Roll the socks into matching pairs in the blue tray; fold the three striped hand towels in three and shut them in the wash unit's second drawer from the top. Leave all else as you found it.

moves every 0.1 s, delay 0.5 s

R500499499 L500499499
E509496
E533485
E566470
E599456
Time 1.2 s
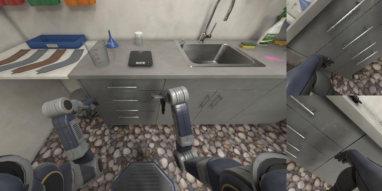C548 R524624344500600500499500600096t515488623i521606624m504606625r487607622l472604602e544632272 L420627332500600500501500400096t515512623i521394624m504394625r487393622l472396602e436635261 E499548

E621446
E630442
E622445
R500500499 E600455
E566470
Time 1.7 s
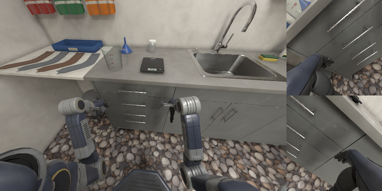C544 R543626336500600500516500599096t515488623i521606624m504606625r487607622l472604602e550633262 L438628342500600500484500401096t515512623i521394624m504394625r487393622l472396602e442636270 E509543

L500500499
hold
hold
hold
hold
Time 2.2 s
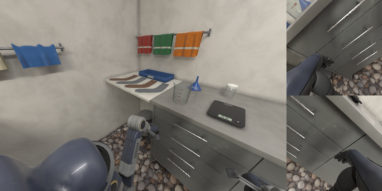C528 R596631286500600500571500570096t515488623i521606624m504606625r487607622l472604602e558639222 L514634353500600500429500430096t515512623i521394624m504394625r487393622l472396602e475642292 E546527

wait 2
R500498499 L500498499
R500495499e500496500 L500495499e500496500
R500492499e500492500 L500491499e500492500
R499488499e499488499 L499488500e500488499
R499485499e500485499 L499485499e500485499
R500482500e500482500 L500482499e500482500
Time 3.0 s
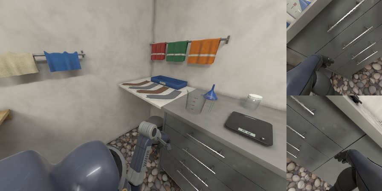C525 R600632278500600500576500564096t515488623i521606624m504606625r487607622l472604602e557639217 L524635350500600500423500436096t515512623i521394624m504394625r487393622l472396602e480642293 E550525

R500479499e501480501 L500479499e500480501
R500475499e502478502 L499475500e502478503
R499474499e503477503 L499473499e502478504
R499476499e502478502 L500475499e502479503
R500479499e500480501 L500479499e501480501
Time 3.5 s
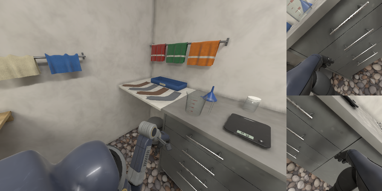C525 R600632278500600500576500564096t515488623i521606624m504606625r487607622l472604602e557638217 L524635350500600500423500436096t515512623i521394624m504394625r487393622l472396602e480641293 E550525

R500480499e500480500 L500480499e500480500
R499480500e500480500 L499480499e500480500
R499479499e500480500 L499479500e500480500
R500478499e501479501 L500478499e500479501
R500479499e500479500 L500479499e500479500
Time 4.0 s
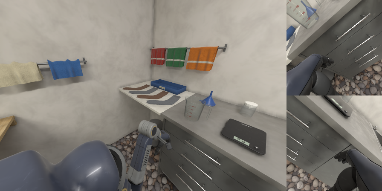C525 R600630277500600500576500564096t515488623i521606624m504606625r487607622l472604602e558639218 L524633350500600500423500436096t515512623i521394624m504394625r487393622l472396602e481642294 E550525

R500479499e500479500 L499479499e500479499
R499480499e499479499 L499480499e500479499
R499479499e500479500 L500479499e500479500
R499479499e500479500 L500479499e500480500
R500478499e501479501 L499478499e501479501
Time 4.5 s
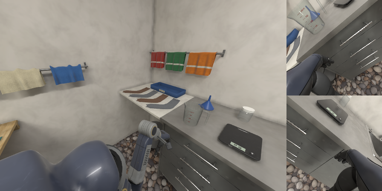C525 R600630278500600500576500564096t515488623i521606624m504606625r487607622l472604602e558638218 L524633350500600500423500436096t515512623i521394624m504394625r487393622l472396602e481641295 E550525

R500479499e501479500 L499478499e500480501
R500480499e500480500 L500479499e500480500
R499480499e499480500 L500480499e500480499
R499479499e500479500 L499479499e500479500
R499477499e501479501 L499478499e500479501
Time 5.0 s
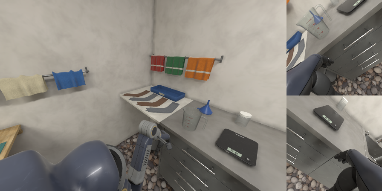C525 R600630277500600500576500564096t515488623i521606624m504606625r487607622l472604602e557639218 L524633350500600500423500436096t515512623i521394624m504394625r487393622l472396602e481642294 E550525

R500479499e501479500 L500479499e500479500
R500479499e500479500 L500479499e500479500
R500479499e500479500 L499478499e501479500
R499478499e500479501 L499478499e501479501
R499479499e500479500 L500479499e500480501
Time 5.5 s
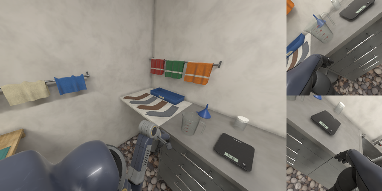C525 R600630277500600500576500564096t515488623i521606624m504606625r487607622l472604602e557639218 L524633350500600500423500436096t515512623i521394624m504394625r487393622l472396602e481642294 E550525

R499480499e500480500 L500480499e500480500
R500481499e500480499 L499480499e500480499
R500480499e500480500 L499480499e500480499
R499478499e501479501 L500478499e500479501
R499478499e501479501 L500478499e500479501
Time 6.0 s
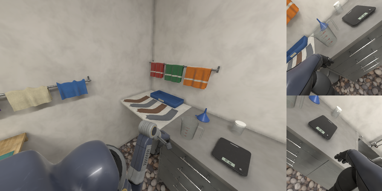C525 R600630277500600500576500564096t515488623i521606624m504606625r487607622l472604602e557638218 L524633350500600500423500436096t515512623i521394624m504394625r487393622l472396602e481641294 E550525

R500479499e500479500 L499479499e500479500
R500479499e500479500 L499480499e500479499
R499481499e499480499 L499481499e499480498
R499484499e497481497 L499483499e498481497
R499488499e497485497 L500487499e498484497
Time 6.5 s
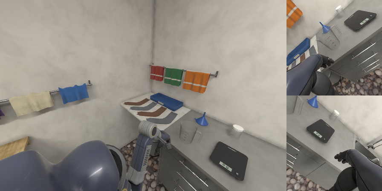C525 R600630277500600500576500564096t515488623i521606624m504606625r487607622l472604602e557639218 L524633350500600500423500436096t515512623i521394624m504394625r487393622l472396602e481642294 E550525

R499491499e499490498 L500491499e499490498
R500495499 L499495499
hold
hold
hold
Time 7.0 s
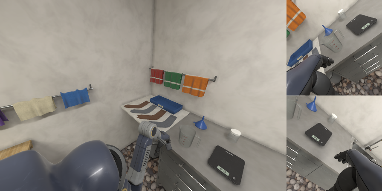C525 R600632278500600500576500564096t515488623i521606624m504606625r487607622l472604602e557639217 L524634350500600500423500436096t515512623i521394624m504394625r487393622l472396602e480642293 E550525

hold
hold
B501502500
R499499499 B503506500
B506512500
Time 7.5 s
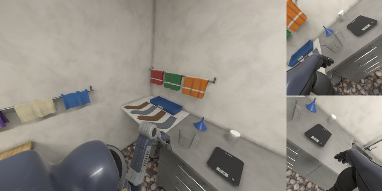C525 R600632278500600500576500564096t515488623i521606624m504606625r487607622l472604602e557640216 L524635350500600500423500436096t515512623i521394624m504394625r487393622l472396602e480642293 E550525

B508517500
B510522500
B513526500
B515531500
B517535500
B519539500
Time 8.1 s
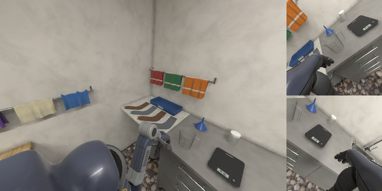C525 R600632278500600500576500564096t515488623i521606624m504606625r487607622l472604602e556640218 L524634351500600500423500436096t515512623i521394624m504394625r487393622l472396602e480642294 E550525

B521543500
B523547500
B525550500
B526553500
B527556500
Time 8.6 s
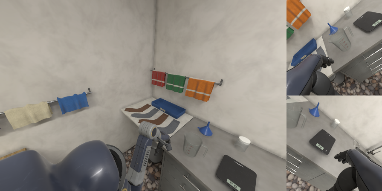C525 R600632278500600500576500564096t515488623i521606624m504606625r487607622l472604602e556640217 L524635351500600500423500436096t515512623i521394624m504394625r487393622l472396602e480642294 E550525

B528559500
B530561500
B531563500
B531564500
B531565499
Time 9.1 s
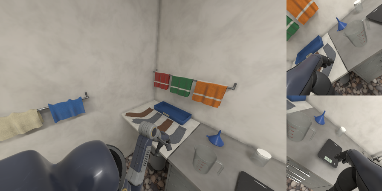C525 R600632278500600500576500564096t515488623i521606624m504606625r487607622l472604602e557640217 L524635351500600500423500436096t515512623i521394624m504394625r487393622l472396602e480642293 E550525

B532566499
B532566500
B532566500
B532565500
B531564500
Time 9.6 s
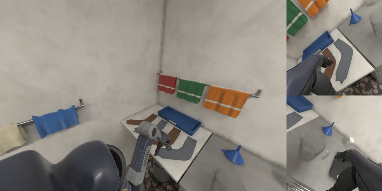C525 R600632278500600500576500564096t515488623i521606624m504606625r487607622l472604602e557640217 L524635351500600500423500436096t515512623i521394624m504394625r487393622l472396602e480642293 E550525

B530563500
B530562500
B529560500
B528557500
B526554500
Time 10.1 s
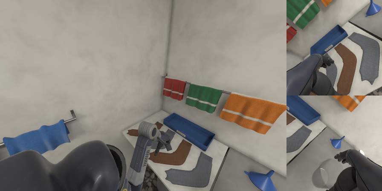C525 R600632278500600500576500564096t515488623i521606624m504606625r487607622l472604602e556640220 L524635350500600500423500436096t515512623i521394624m504394625r487393622l472396602e479642297 E550525

B525551500
B524548500
B522545500
B520541500
B518537500
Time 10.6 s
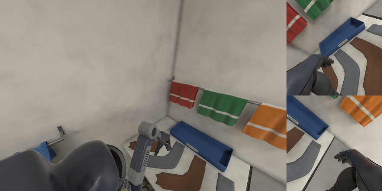C526 R600632277500600500576500564096t515488623i521606624m504606625r487607622l472604602e557639216 L524635350500600500423500436096t515512623i521394624m504394625r487393622l472396602e480642293 E550525

B515532500
B513527500
B511523500
B509519500
B507514500
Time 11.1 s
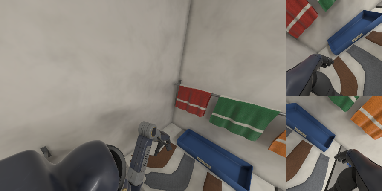C526 R600632277500600500576500564096t515488623i521606624m504606625r487607622l472604602e557639216 L524635350500600500423500436096t515512623i521394624m504394625r487393622l472396602e480642292 E550525

B504508500
hold
hold
hold
hold
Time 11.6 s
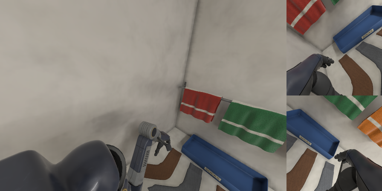C526 R600632277500600500576500564096t515488623i521606624m504606625r487607622l472604602e557640217 L524635350500600500423500436096t515512623i521394624m504394625r487393622l472396602e480642293 E550525

hold
hold
hold
hold
hold
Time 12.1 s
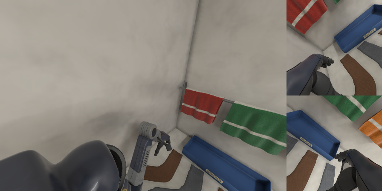C525 R600632277500600500576500564096t515488623i521606624m504606625r487607622l472604602e557640217 L524634350500600500423500436096t515512623i521394624m504394625r487393622l472396602e480642293 E550525

E499501
E485508
E457523
E423542
E393558
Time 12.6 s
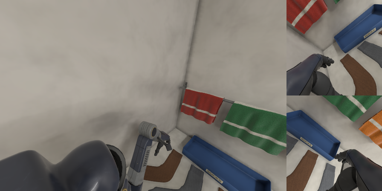C525 R600632278500600500576500564096t515488623i521606624m504606625r487607622l472604602e557639216 L524635350500600500423500436096t515512623i521394624m504394625r487393622l472396602e480642293 E550525

E374568
E371569
E384562
E412548
E448528
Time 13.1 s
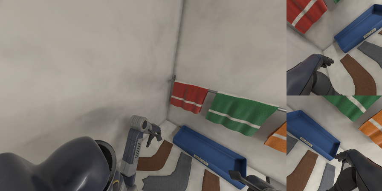C530 R591630293500600500566500575096t515488623i521606624m504606625r487607622l472604602e558638226 L505633354500600500434500425096t515512623i521394624m504394625r487393622l472396602e471641290 E541530

hold
hold
hold
hold
hold
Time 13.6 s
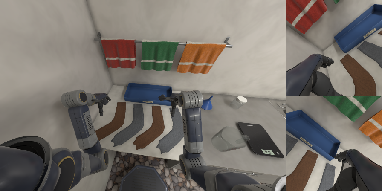C551 R531623342500600500505500600096t515488623i521606624m504606625r487607622l472604602e546631269 L426626336500600500495500400096t515512623i521394624m504394625r487393622l472396602e438634265 E503550

hold
R491500503500499500500t500505501i500496501m500495500r500495500l500497502 L503500494500502500500t500495501i500504501m500505500r500505500l500503502
R480500507500497500500t500512501i500488501m500488500r500488500l500491505 L506501489500503500500t500489501i500512501m500512500r500512500l500509505
R470501510500495500500t500512501i500487501m500488500r500488500 L509503484500505500500t500488501i500513501m500512500r500512500
R463502512500494500500t500513500i500489500m500488500r500488500l501491504 L512505481500507500500t500487500i500511500m500512500r500512500l501509504
R459504514501493500500t500512500i500489500m500488500r500488500l501490503 L513507479500508500500t500488500i500511500m500512500r500512500l501510503
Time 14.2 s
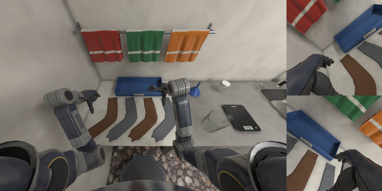C552 R525623344500600500500500600096t515488623i521606624m504606625r487607622l472604602e544631272 L421626333500600500500500400096t515512623i521394624m504394625r487393622l472396602e437633263 E500552

R458507515501493501500t500512500i500489500m500488500r500488500l501490502 L513509478500508500500t500488500i500511500m500512500r500512500l501510502
R460509515500493501500t500512500i500489500m500488500r500488500l500488501 L513511479500508500500t500487500i500511500m500512500r500512500l500512501
R462510515501493500500t500503500i500499500m500499500r500495500l500495500 L513512480500508500500t500497500i500501500m500501500r500505500l500505500
R464511514501492500500t501512498i500495499m500497499r500496500l500495500 L512513481500509500500t501488498i500505499m500503499r500505500l500505500
R466513512501492501500t500502500i500496500m500496500r500497500l500497500 L512515482500509500500t500498500i500504500m500504500r500503500l500503500
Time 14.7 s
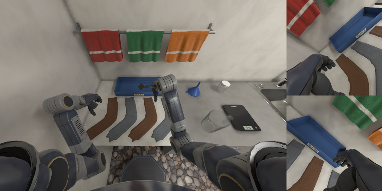C552 R508624351501600499490501600067t515506624i521588626m504589625r488589622l473591608e540627278 L426628325500600500489500401068t515494624i521412626m504411625r488411622l473409608e440635254 E500552

R469515512501492501500t500502500m500495500 L512516483500508500500t500498500m500505500
R471516512501493501500t500502500i500498500m500499500 L511517484500508500500t500497500i500503500m500501500
R473516511500493501500t501515498i500493499m500498500 L510517485500509499500t501484497i500508498m500503499
R476517510500493501500t500499500i500499500m500499500 L510518487500508499500t500501500i500501500m500501500
R479520510501494500500i500501500 L509520488500508500500t499506501i500498501
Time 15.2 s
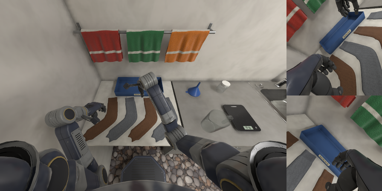C552 R489630358501600499478501598045t516519624i521578625m504580625r488578622l473580609e535624283 L432634315500600500475500403045t516481624i521422625m504420625r488422622l473420609e444636242 E500552

R481522509501496500500 L509521489500508500500i500496501
R483527508i500502500 L508523490500507500500
R485532508 L507526491500506500500
R487535506 L507526492500506500500
R490533505 L506524493501505500500
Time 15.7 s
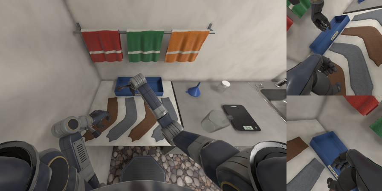C552 R474639365500600499465501594035t516524624i521573625m504575625r488576622l473578609e531620287 L438644308500600500460500408034t516475623i521428625m504425625r488424622l473422609e450633227 E500552

R494527504501500501500 L504520495501504500500
R497519502 L503514497500503500500
R499510500 L502507498
hold
hold
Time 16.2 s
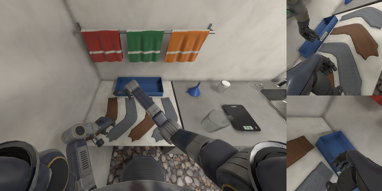C552 R465658370501600499463501593042t515518624i521575625m504575625r488576622l473578609e527618288 L442659303500600500448500415042t515482624i521425625m504425625r488424622l473422609e454629215 E500552

hold
hold
hold
R502498499 L501498499
hold
hold
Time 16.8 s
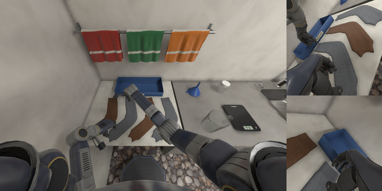C552 R463663371500600500462500593042t515518624i521575625m504575625r488576622l473578609e526618288 L442663303500600500446500416042t515482624i521425625m504425625r488424622l473422609e454628213 E500552

hold
R501504498 L501505498
R501510498 L501510498501501500500
R501514498501501500500 L502514499
R501516498502502500500 L502516499501502499500
R500516497502502501500 L501515499501502499500
R500513498501502501500 L501513498501502500500
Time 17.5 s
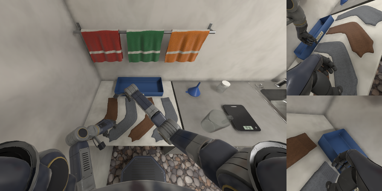C552 R464663371500600500462500593042t515518624i521575625m504575625r488576622l473578609e526618288 L442663303500600500446500416042t515482624i521425625m504425625r488424622l473422609e454628213 E500552

R501510499 L501511499501501500500
R501507499 L501508499
R501506499 L500505499
R500504499 L501504499
hold
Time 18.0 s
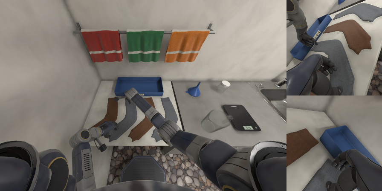C552 R464670370499600502465498593042t515518624i521575625m504575625r488576622l473578609e527620286 L443670303501600501444502417042t515482624i521425625m504425625r488424622l473422609e454627212 E500552

L501501499
R501501499
Lt501500500
Rt500500501
hold
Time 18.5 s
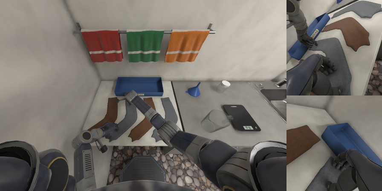C552 R464675370499600502466498594042t515518624i521575625m504575625r488576622l473578609e526620286 L443675303501600502443502418042t515482624i521425625m504425625r488424622l473422609e454627212 E500552

Rt500504500i500496500m500496500r500496500l500497500 Lt501495500i500504500m500504500r500504500l500503500
Rt500505500m500495500r500495500l500496500 L501502499i500505500r500505500l500504500
R501503499t500506500i500495500m500495500r500495500l500496500 L501503499i500505500m500505500r500505500l500504500
Ri500495500m500495500r500495500l500496500 Lt500496500i500505500m500505500r500505500l500504500
Rt500506500m500495500r500495500l500496500 Lt500496500i500506500m500505500r500505500l500504500
Ri500495500m500495500r500495500l500495500 L500503500t500496500i500506500m500505500r500505500l500505500
Rt500507499i500495500m500495500r500495500l500495500 Lt501495500i500506500m500505500r500505500l500505500
Rt500507499i500495500m500495500r500495500l500495500 Lt501495500i500506500m500505500r500505500l500505500
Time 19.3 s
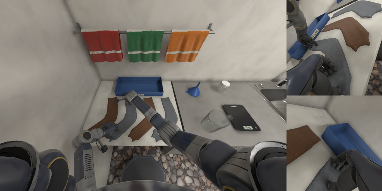C552 R464675371499600502466498594036t515521625i521572625m504572625r488572622l473575609e526619287 L443675303501600502443502418036t515480624i521429626m504428625r488428622l473425609e454627212 E500552

Rt500502500i500495500m500495500r500495500l500495500 Lt500495500i500507500m500505500r500505500l500505500
Ri500495500m500495500r500495500l500494500 Lt500494500i500507499m500505500r500505500l500506500
Ri500495500m500495500r500494500l500494500 Lt500494500i500508499m500505500r500505500l500506500
Ri500495500m500495500r500494500l500494500 Lt500494500i500508499m500505500r500505500l500506500
Ri500495500m500495500r500494500l500494500 Lt500494500m500505500r500505500l500506500
